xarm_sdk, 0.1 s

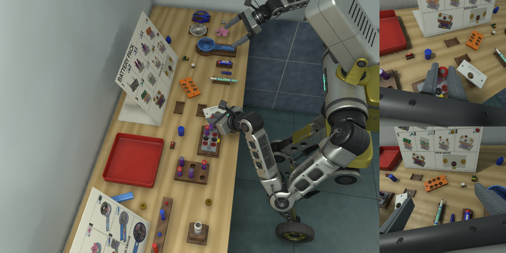R 458 -300 231, 76 30 -57, 37 -93 0, 110. L 483 110 182, 65 -44 -62, -56 -83 -1, 17. Base. Camera 428 860 1224, 10 -55 -83, -99 -17 -1
right.set_servo_cartesian([458.5, -299.8, 230.6, 179.5, -55.1, 22.3])
right.set_gripper_position(850)
left.set_servo_cartesian([483.1, 109.7, 181.9, -179.3, -51.7, -34.8])
left.set_gripper_position(132)
base.move(0.0, 0.0, 0.0)

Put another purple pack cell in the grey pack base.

right.set_servo_cartesian([458.5, -299.6, 230.7, 179.6, -55.1, 22.3])
left.set_servo_cartesian([469.9, 80.9, 146.9, -179.3, -51.7, -38.8])
left.set_gripper_position(70)
base.move(-0.1, 0.0, 0.0)
